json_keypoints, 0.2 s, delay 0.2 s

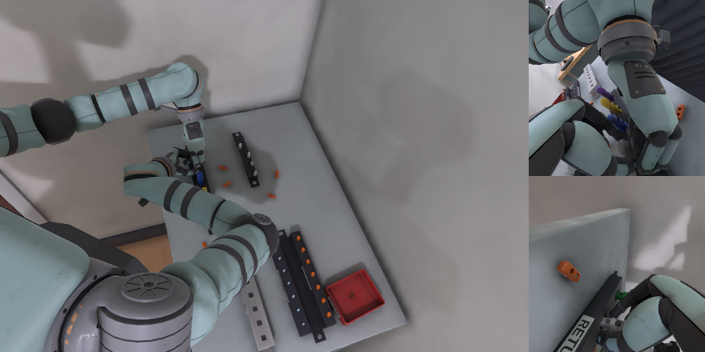R 484 -33 32, 48 -57 -67, 77 64 0, 10, tips 12 23 105, 13 55 105, 6 36 62. L 486 -36 63, 0 1 -100, 69 72 1, 13, tips 12 -21 104, 13 -57 105, 6 -37 62. Base. Camera 40 -359 865, 51 15 -85, 41 -91 9
{"right": {"points": [426.9, 35.0, 111.9, 472.5, -42.9, 31.6, 495.6, -23.6, 31.5], "thumb": [12.3, 23.2, 104.5], "index": [12.5, 55.2, 105.2], "middle": [5.6, 36.5, 61.9]}, "left": {"points": [486.0, -36.8, 182.5, 497.7, -24.1, 62.6, 474.8, -48.0, 62.4], "thumb": [12.3, -21.3, 104.3], "index": [12.6, -57.4, 105.1], "middle": [5.7, -36.8, 62.0]}, "base": [0.0, 0.0, 0.000]}

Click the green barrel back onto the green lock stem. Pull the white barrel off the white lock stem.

{"right": {"points": [426.8, 35.0, 111.3, 474.9, -40.9, 30.9, 492.9, -25.8, 30.9], "thumb": [12.3, 29.2, 104.5], "index": [12.5, 50.2, 105.2], "middle": [5.7, 36.4, 61.6]}, "left": {"points": [486.3, -37.4, 182.2, 496.3, -26.6, 62.3, 477.1, -46.7, 62.1], "thumb": [12.3, -26.3, 104.3], "index": [12.6, -53.4, 105.1], "middle": [5.6, -36.8, 62.0]}, "base": [0.1, 0.0, 0.000]}
